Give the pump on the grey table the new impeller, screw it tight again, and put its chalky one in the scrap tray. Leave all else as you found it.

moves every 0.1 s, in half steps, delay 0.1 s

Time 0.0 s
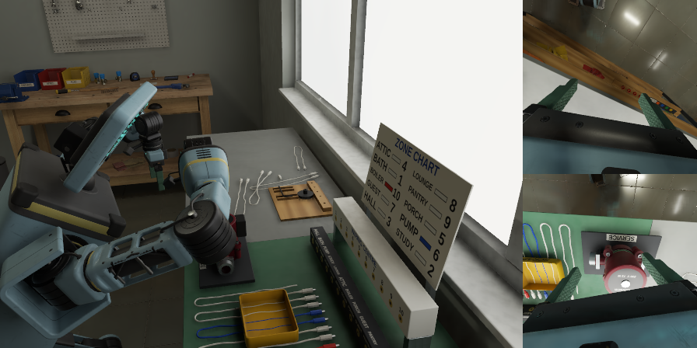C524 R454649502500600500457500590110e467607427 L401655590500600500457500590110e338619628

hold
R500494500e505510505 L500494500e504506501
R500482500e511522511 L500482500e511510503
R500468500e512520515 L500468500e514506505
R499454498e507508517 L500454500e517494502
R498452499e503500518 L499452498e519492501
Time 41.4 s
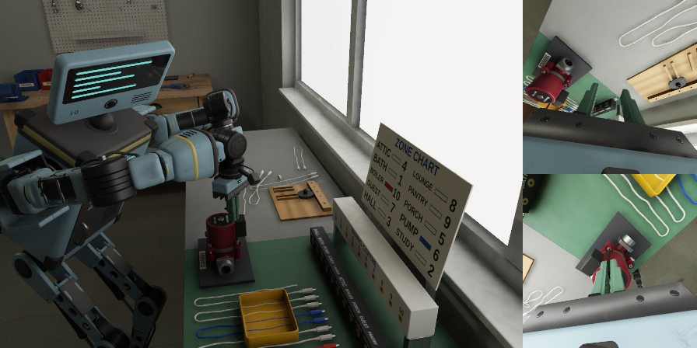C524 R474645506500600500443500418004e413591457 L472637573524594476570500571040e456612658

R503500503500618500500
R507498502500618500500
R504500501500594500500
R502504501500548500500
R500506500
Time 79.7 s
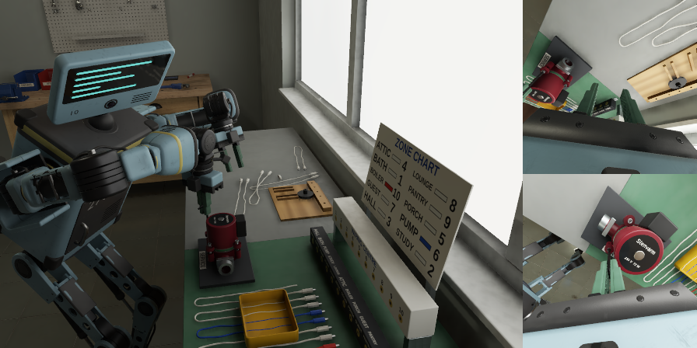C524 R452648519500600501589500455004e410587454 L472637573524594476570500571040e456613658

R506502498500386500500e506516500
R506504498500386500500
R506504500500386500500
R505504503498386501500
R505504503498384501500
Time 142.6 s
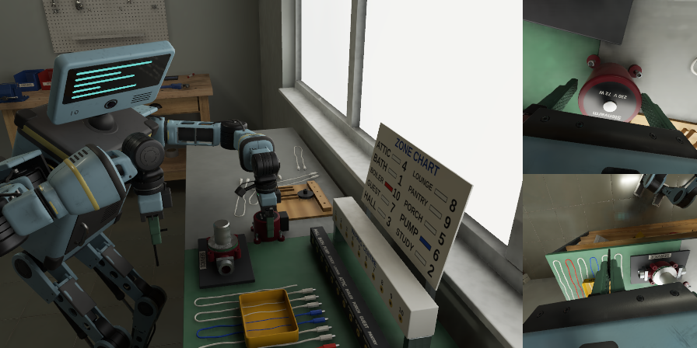C524 R434631458500600500473500596004e371597418 L497677548500600501485499599110e469622619

L500412500
L500396500
L486400485e500446485
L468416467
L450446445
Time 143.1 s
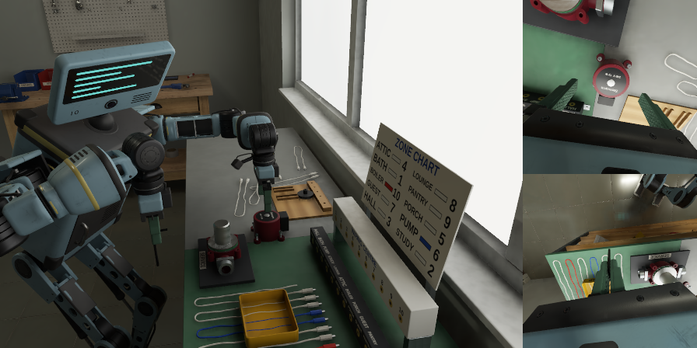C524 R434631458500600500473500596004e371598418 L495653546500600499485501599110e469611618

L435478426
L427496418
L426500416e494492429
L428500418e490490430
L432500423e487492427
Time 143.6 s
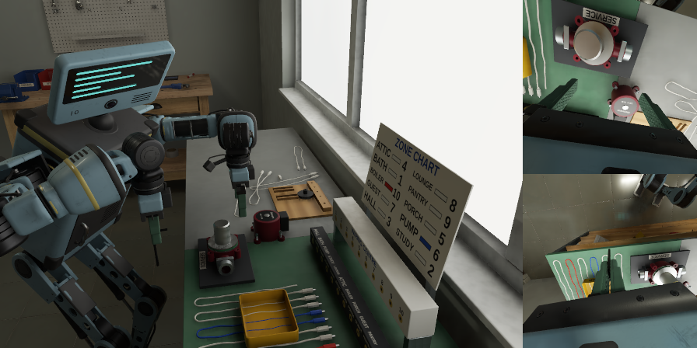C524 R434631458500600500473500596004e371597418 L476648525500600500485500599110e468607602

L444510438
L459516455
L479514477
hold
L500500500
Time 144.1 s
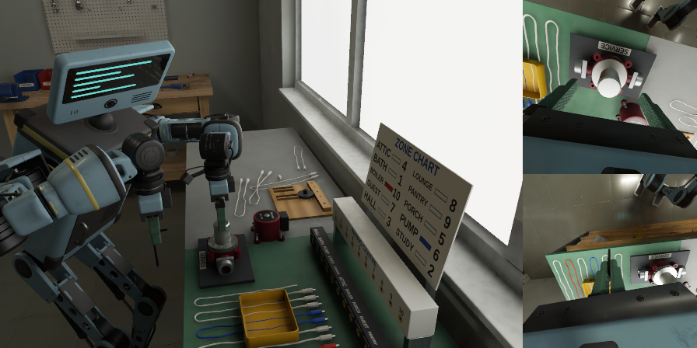C524 R434631458500600500473500596004e371597418 L465650513500600500485500599110e465607589

hold
L500502500
L499522498
L501550498
L502568499
L502570499
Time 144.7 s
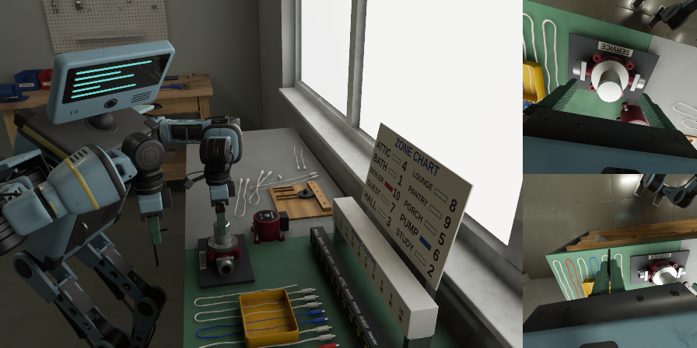C524 R434631458500600500473500596004e371597418 L465655512500600500485500599110e465610589

L500560500
L500544500e501520502
L500526500e501508502
Le500502500
hold
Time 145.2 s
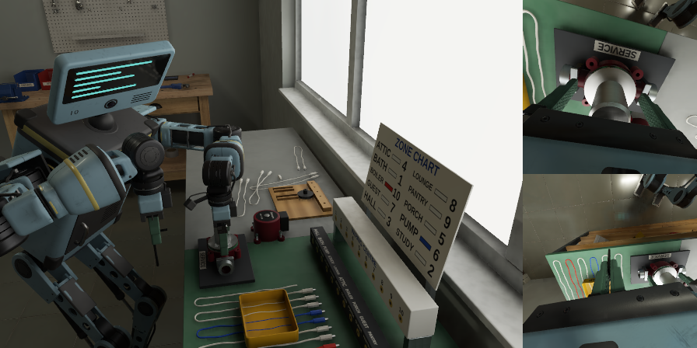C524 R434631458500600500473500596004e371597418 L465670512500600500485500599110e465617589

hold
L500500500501500502465
hold
hold
hold
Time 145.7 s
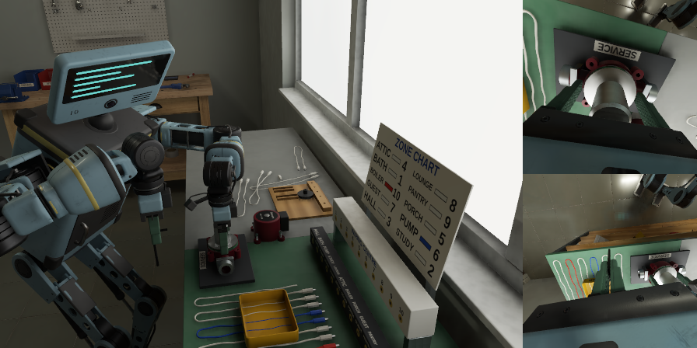C524 R434631458500600500473500596004e371597418 L465670512499600500485500599088e465618589

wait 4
L500498500
L500480500
L499454502
L493434519
L486428539
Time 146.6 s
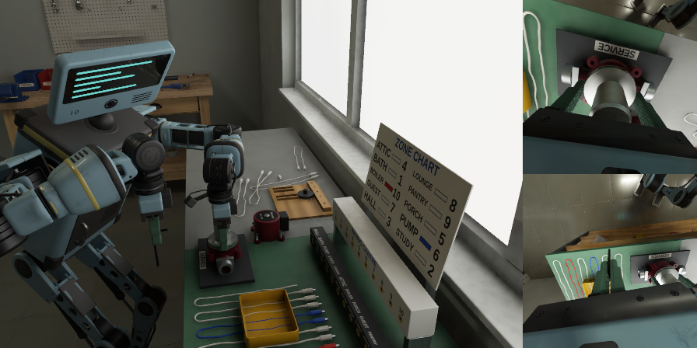C524 R434631458500600500473500596004e371597418 L465666513499600500485500599087e465616589

L478456566e513478559
L471494586502500499500e514498577
L467514596e511510588
L467516596e506510592
L467522594e501514589
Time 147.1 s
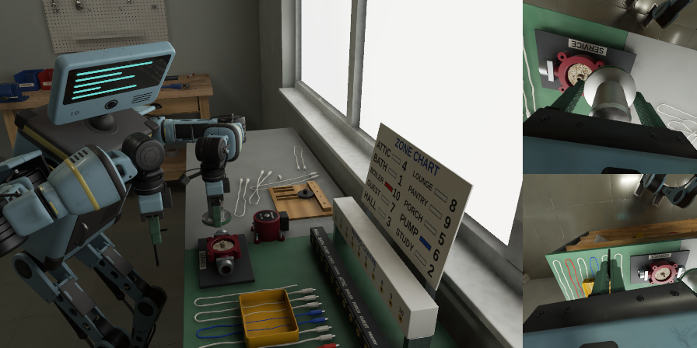C524 R434631458500600500473500596004e371597418 L459658531500600500485500599087e469613606

L468530591e496520586
L468538591e490522587
L471544586e485524583
L477558568e483532569
L483570546e485538545
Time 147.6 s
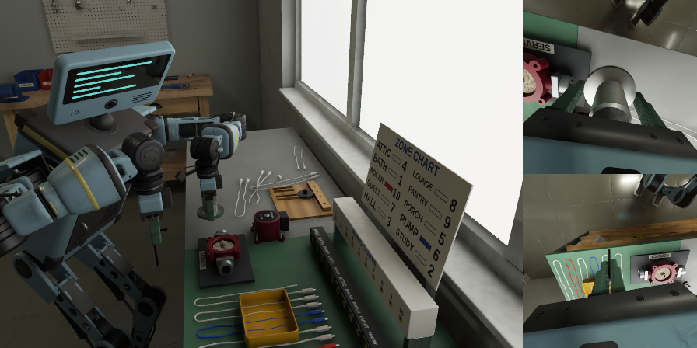C524 R434631458500600500473500596004e371597418 L451668556500600500485500599087e467618631

L490568523e490534523
L496554507e494528508
L500528500e498514501
L500508500e500504500
hold
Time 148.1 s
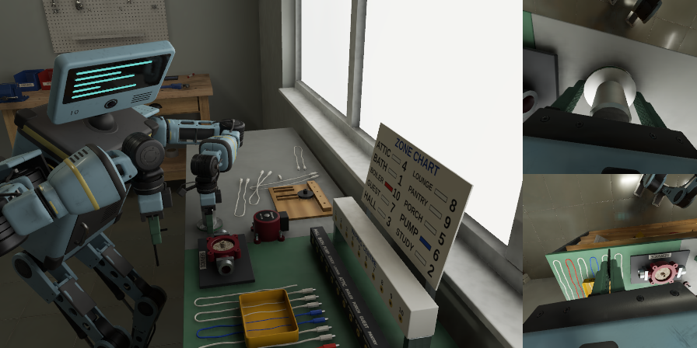C524 R434631458500600500473500596004e371597418 L448683562499600500485500599087e465626637

hold
L500496500
hold
hold
hold
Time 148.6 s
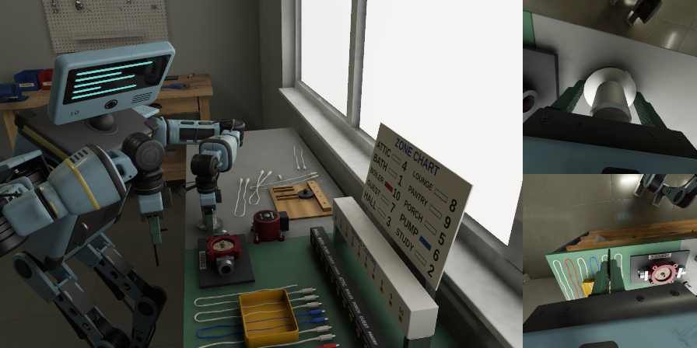C524 R434631458500600500473500596004e371598418 L448683562499600500485499599087e465626637

L500496500
hold
hold
hold
hold
L500500500500500500523
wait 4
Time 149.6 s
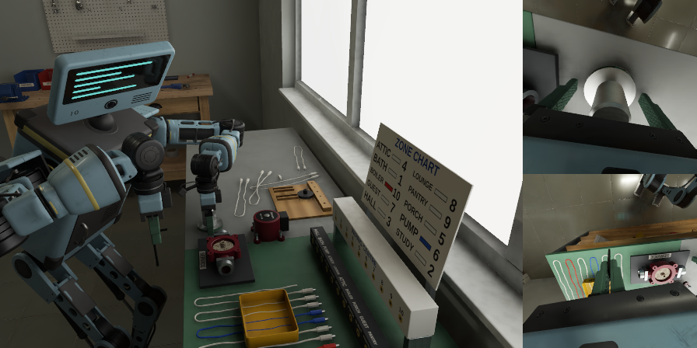C524 R434631458500600500473500596004e371598418 L448683562499600500485499599110e465626637

hold
L500484500
L500452500
L498424501
L498412501
L498426501
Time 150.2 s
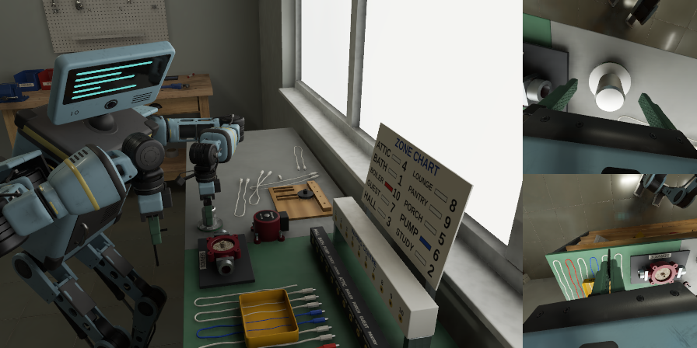C524 R434631458500600500473500596004e371598418 L448671562499600500485500599110e466622637

L500462500
L500492500
hold
hold
L510486468500500500460e509484471
L522474436500500500460
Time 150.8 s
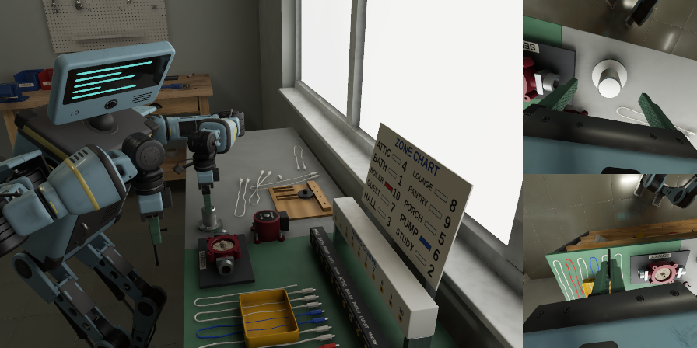C524 R434631458500600500473500596004e371598418 L448664562499600500485500599110e466617636

L530474411500500500460
L535480398499500498460
L535484391499500498461
L537484391
L537484391
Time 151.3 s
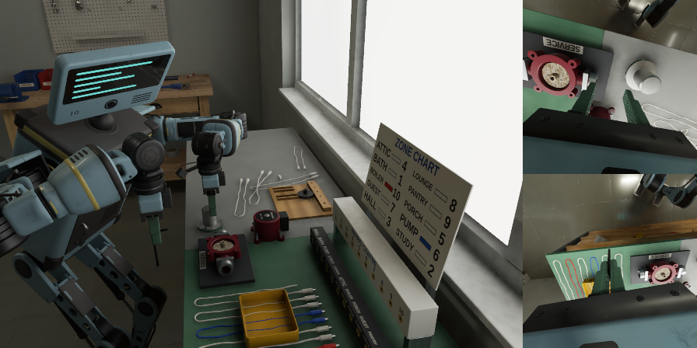C524 R434631458500600500473500596004e371598418 L456658539500600501485499599043e469613613

L535486398
L529488414e484484424
L522490436
L514494465
hold
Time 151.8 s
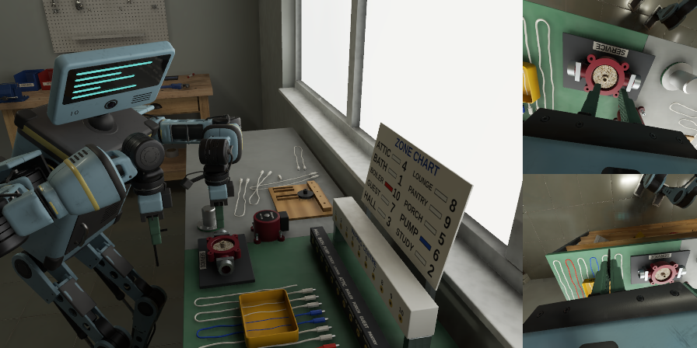C524 R434631458500600500473500596004e371598418 L464654514500600501485499599032e465609589

hold
hold
L500526500
L502552499498500499500
L502564501
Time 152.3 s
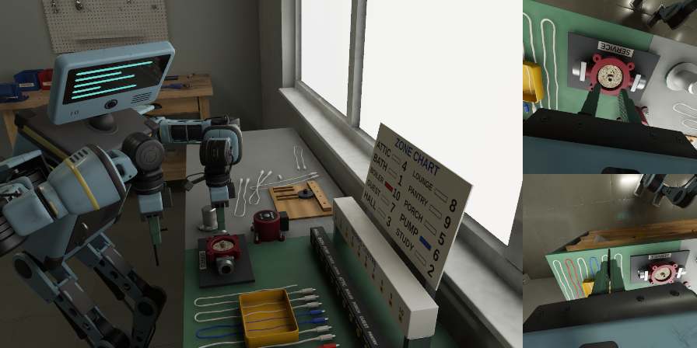C524 R434631458500600500473500596004e371598418 L465656512500600500485500599032e465610588

L502562501
L500552500
L499536498
L500518500
L500506500
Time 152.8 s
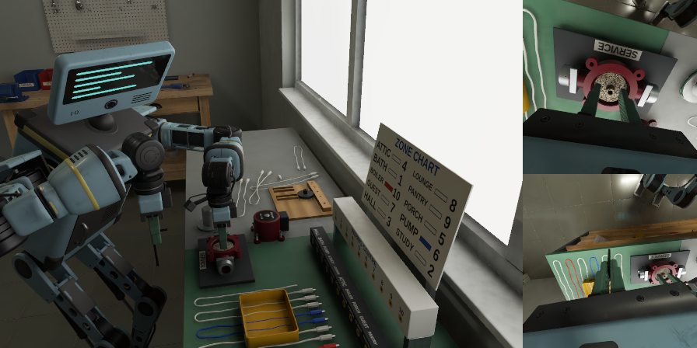C524 R434631458500600500473500596004e371598418 L465671512501600499485501599032e465619589

hold
hold
L500500500500500500477
hold
hold
hold
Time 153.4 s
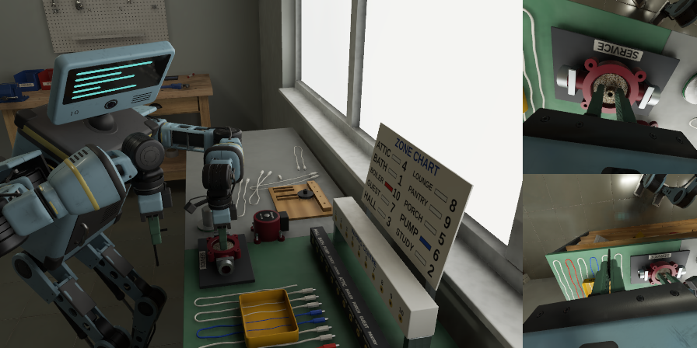C524 R434631458500600500473500596004e371598418 L465672512501600499485501599016e465619589

hold
L500500500500500500494
L500500500500500500504
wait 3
L500486500e501488502
L500460500e501472502
L512440505e501464504
L534432512
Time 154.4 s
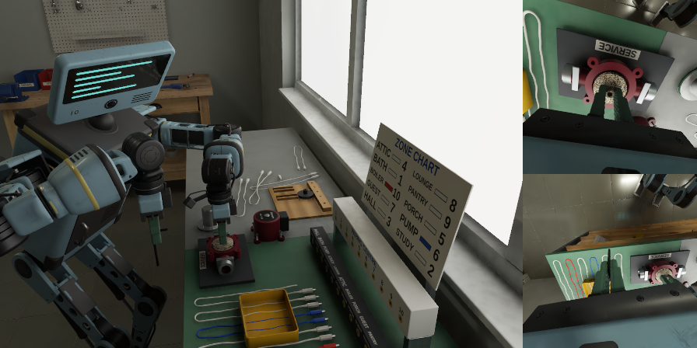C524 R434631458500600500473500596004e371597418 L465666512501600499485501599015e465616589

L563446519
L586476527
L595496531501500502500
R500500500 L595504529
L583504525
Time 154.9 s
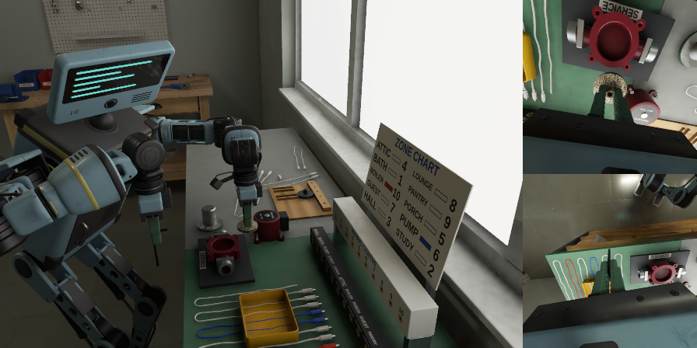C524 R434631458500600500473500596004e371597418 L486657519499600500485500599015e466611592

L565504520501498498500
L543502513
hold
hold
L500500500
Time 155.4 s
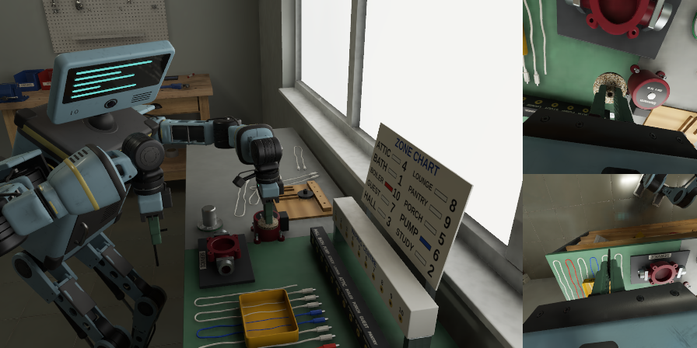C524 R434631458500600500473500596004e370597418 L498658522500600500484500599015e466611591

hold
B500499500
B501496500
B503492500
B504488500
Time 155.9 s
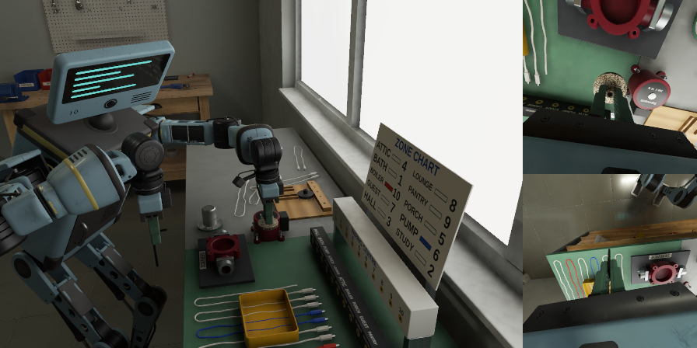C524 R434631457500600500473500596004e370597418 L498658521500600500484500599015e466611591

B505483500
B506479500
B508476500
B509473499
B510471499
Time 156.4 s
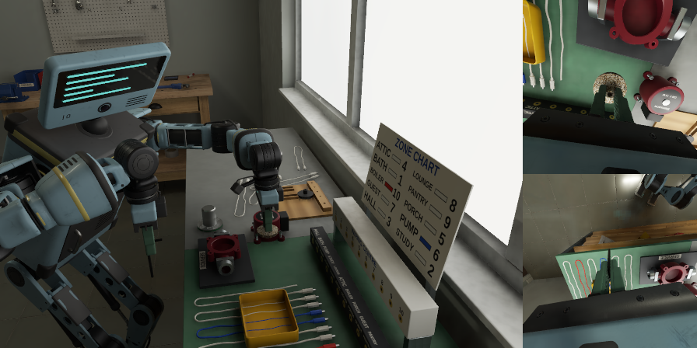C524 R433631446500600500473500596004e370597407 L497658510500600500484500599015e465611581

B510468500
B510466500
B511464500
B512463500
B512463500
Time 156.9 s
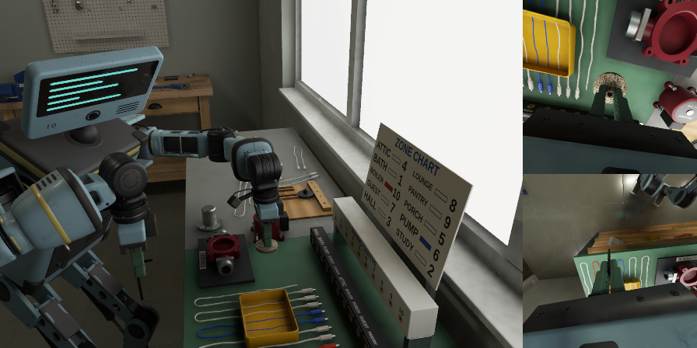C524 R432631426500600500473500596004e369597389 L497658490500600500484500599015e465611561

B512463499
B512463499
B511464500
B511465500
B511467499
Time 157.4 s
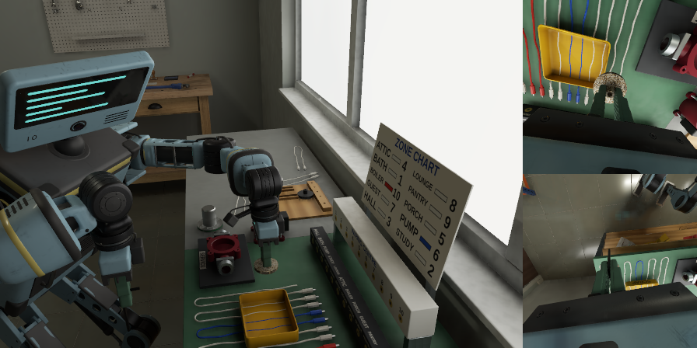C524 R431631404500600500473500596004e368597367 L496658469500600500485500599015e464611540

B510469499
L500500500 B509471500
B508474500
B507478500
B506482500
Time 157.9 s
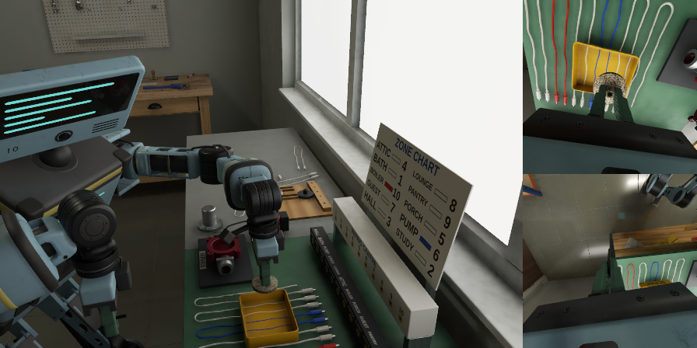C524 R430631387500600500473500596004e367597349 L495658451500600500485500599015e463611522

B504486500
B503490500
B502494500
hold
hold
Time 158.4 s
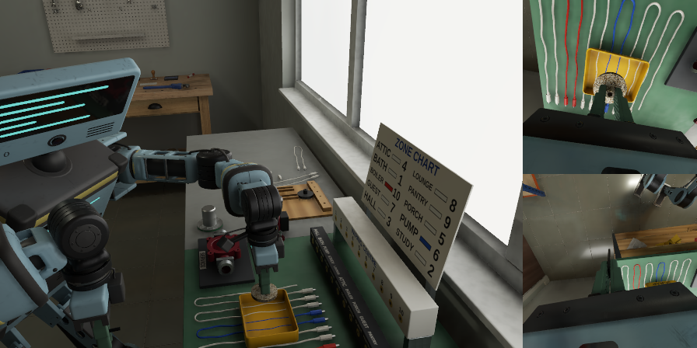C524 R430631381500600500473500596004e367597342 L495658445500600500485500599015e463611515

hold
hold
hold
L501510502
L500520506
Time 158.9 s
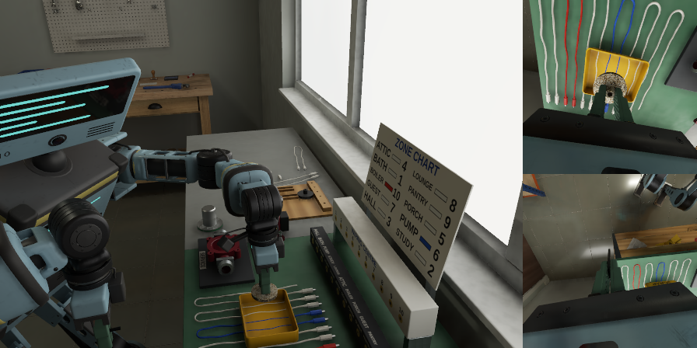C524 R430631381500600500473500596004e367597342 L495658445500600500485500599015e463611515

L500526506
L499522504
L499512502
hold
hold
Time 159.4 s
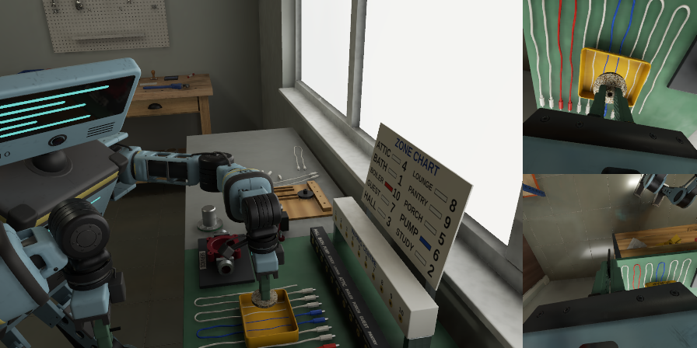C524 R430631381500600500473500596004e367597342 L495663447500600500485500599015e464614516

L503526505
L507552511498500501500
L506564509
L505560503
L500550500
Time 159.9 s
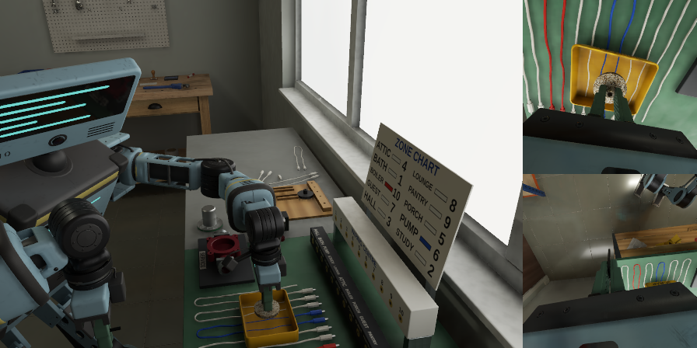C524 R430631382500600500473500596004e367597342 L496674448500600500485500599015e464619518

L500536500
L500518500
hold
L500500500
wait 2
L500504500
L500510500e500498500
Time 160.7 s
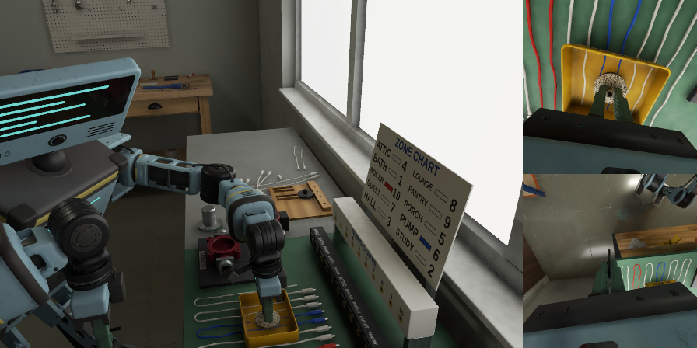C524 R430631381500600500473500596004e367597342 L496681448500600500485500599015e463624518

L500500500
hold
hold
hold
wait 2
L500500500500500500517
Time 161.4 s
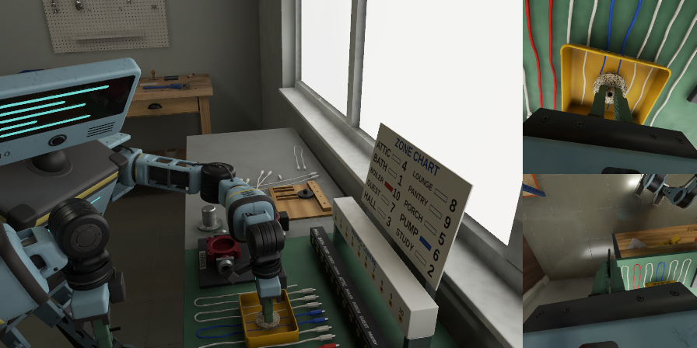C524 R430631381500600500473500596004e367597342 L496681448500600500485500599015e463623518

L501500502
hold
hold
hold
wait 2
L500476500
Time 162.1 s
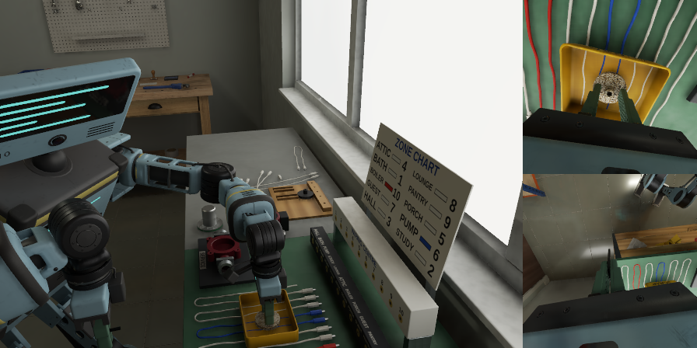C524 R430631381500600500473500596004e367597342 L496681448500600500485500599032e464623518

L501440502
L509426525
L520436559
L529458587
L535480600
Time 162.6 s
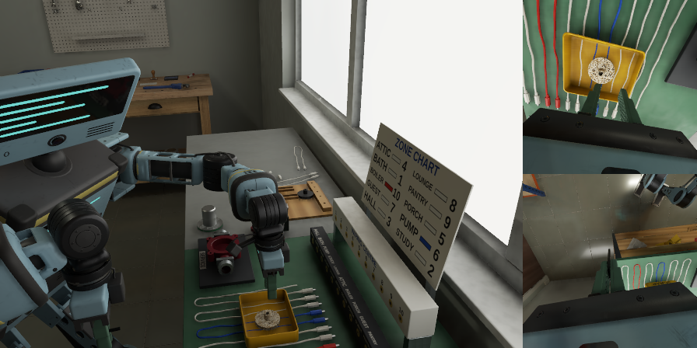C524 R430631381500600500473500596004e367597342 L499666457500600499485501599032e465617524

L536492606
L536496606
L537496608e494496578
L537494608e490494573
L538494606e487496568
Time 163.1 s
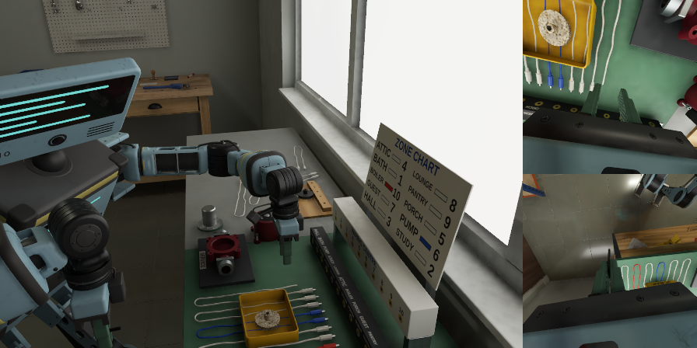C524 R430631381500600500473500596004e367597342 L509664486500600499485501599032e466617547

L539496608e487492561
L538494606
L537492608
L536496606
L535496602502498499500
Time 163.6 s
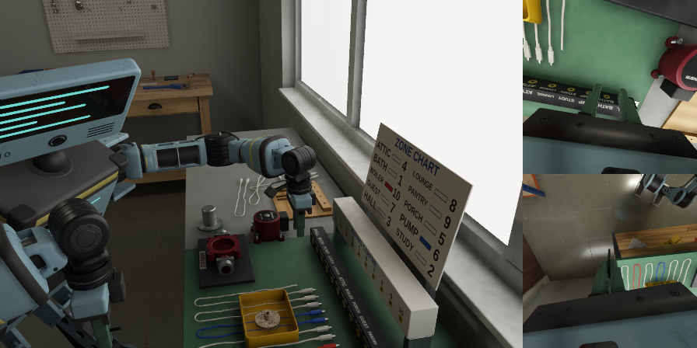C524 R430631381500600500473500596004e367597342 L520662516500600499485501599032e462615564

L531496587
L525496570
L516498545
hold
L501500502
